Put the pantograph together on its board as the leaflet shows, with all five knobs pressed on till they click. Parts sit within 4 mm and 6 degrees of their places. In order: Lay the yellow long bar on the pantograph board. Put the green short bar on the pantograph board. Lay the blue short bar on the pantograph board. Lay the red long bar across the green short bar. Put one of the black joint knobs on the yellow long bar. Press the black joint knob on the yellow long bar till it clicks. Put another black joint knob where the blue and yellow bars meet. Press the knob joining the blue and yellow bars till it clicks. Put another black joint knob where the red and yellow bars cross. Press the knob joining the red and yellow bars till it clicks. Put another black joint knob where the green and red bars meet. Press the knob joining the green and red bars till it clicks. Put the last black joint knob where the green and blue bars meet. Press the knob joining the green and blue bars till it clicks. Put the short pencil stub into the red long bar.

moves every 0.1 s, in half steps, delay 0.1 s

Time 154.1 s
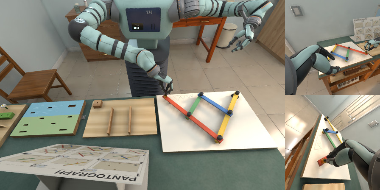C549 R523621363507599485591488460000t513530605i519539604m506546606e432552391 L603586396436577493490500600015t513480605i513440606m505463562e623573493

Rt500498500i500502501m500503500
Rt500497500i500503501m500503500
Rt500494500i500508501m500505500
Rt500492500i500514501m500508500
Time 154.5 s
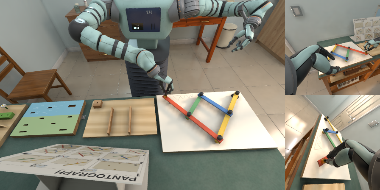C549 R523621363507599485591488460004t513528605i519541605m506549606e432552391 L603586396436577493490500600015t513480605i513440606m505463562e623573493

Rt500495500
Rt500498500i501509500
Rm500501499
Ri501502499
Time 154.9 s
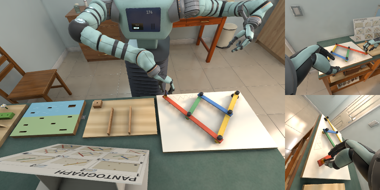C549 R523621363507599485591488460020t513522605i519554606m506556606e432552391 L603586396436577493490500600015t513480605i513440606m505463562e623573493

hold
hold
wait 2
R498466502
R495438503
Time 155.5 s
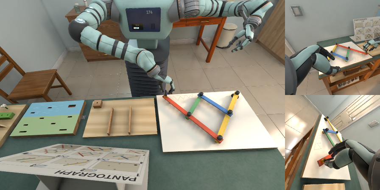C549 R523621363507599485591488460021t513522605i520556605m506556605e432552391 L603586396436577493490500600015t513480605i513440606m505463562e623573493

R489434508509506495500
R480440511520514489500
R474450514524516487500
R472462514526516486500e468472511
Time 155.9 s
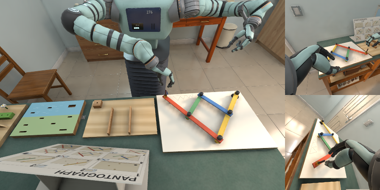C549 R521608365510599492588487454021t513522605i520556605m506556605e428542393 L603586396436577493490500600015t513480605i513440606m505463562e623573493

R472468514526518486500
R471470516526518486500
R473474516526518486500
R474474514526516486500
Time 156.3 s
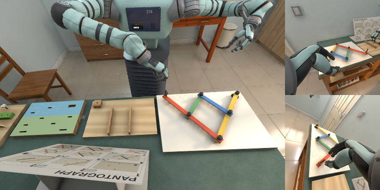C549 R516601368521597509579488440021t513522605i520556605m506556605e420538396 L603586396436577493490500600015t513480605i513440606m505463562e623573493

R472474514526516486500
R471476516526518486500
R473476516526516486500
R473476516524516487500
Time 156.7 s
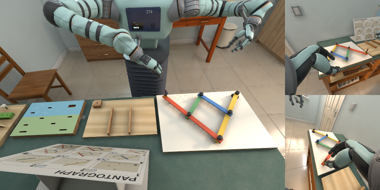C549 R510595371534591524570493428021t513522605i520556605m506556605e411537399 L603586396436577493490500600015t513480605i513440606m505463562e623573493

R478480513520514489500
R484484510515510492500
R491490509511504496500
hold
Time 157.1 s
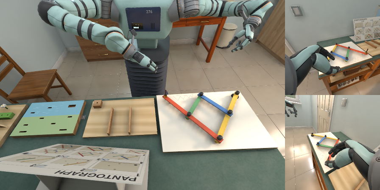C549 R506591374545583534561499421021t513522605i520556605m506556605e405537402 L603586396436577493490500600015t513480605i513440606m505463562e623573493

R498498502500500500500
hold
hold
hold
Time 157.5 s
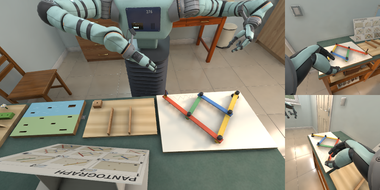C549 R506591374545582535561500421021t513522605i520556605m506556605e404537402 L603586396436577493490500600015t513480605i513440606m505463562e623573493

hold
hold
hold
hold
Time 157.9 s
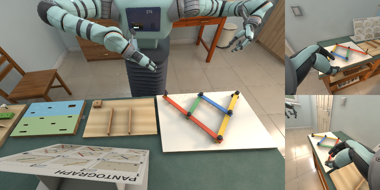C549 R506591374545582535561500421021t513522605i520556605m506556605e404537402 L603586396436577493490500600015t513480605i513440606m505463562e623573493

hold
hold
hold
hold
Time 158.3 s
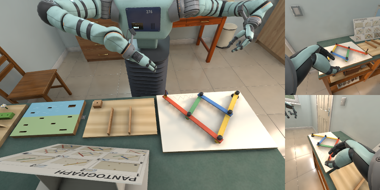C549 R506591374545582535561500421021t513522605i520556605m506556605e404537402 L603586396436577493490500600015t513480605i513440606m505463562e623573493

done
